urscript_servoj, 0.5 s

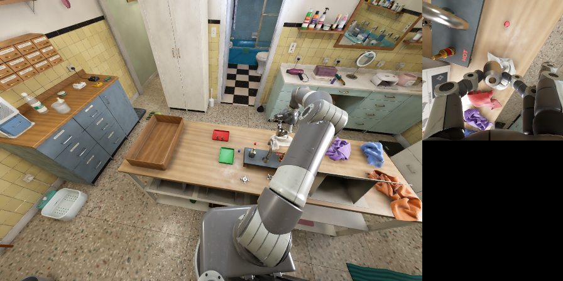R joints 41 58 18 59 -38 76 -48, 668 -383 206, 0 0 -100, 100 4 0, 36, tips 0 -31 176, 30 106 171, 0 28 178, -30 104 172. Torso joints 921. Base. Camera 17 152 925, 63 -4 -77, -7 -100 0
servoj([0.7154, 1.0204, 0.3125, 1.0306, -0.6703, 1.3298, -0.8371])
rq_move(194)
set_thumb([0.000, -0.031, 0.176])
set_index([0.030, 0.106, 0.171])
set_middle([0.000, 0.028, 0.178])
set_ring([-0.030, 0.104, 0.172])
set_torso([0.921])
set_base([0.000, 0.000, 0.0000])

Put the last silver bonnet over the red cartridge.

servoj([0.8784, 0.7915, 0.3424, 1.3074, -0.6358, 1.2818, -0.9604])
rq_move(219)
set_thumb([0.000, -0.018, 0.172])
set_index([0.030, 0.108, 0.169])
set_middle([0.000, 0.008, 0.171])
set_ring([-0.030, 0.099, 0.175])
set_base([0.000, 0.000, 0.0001])
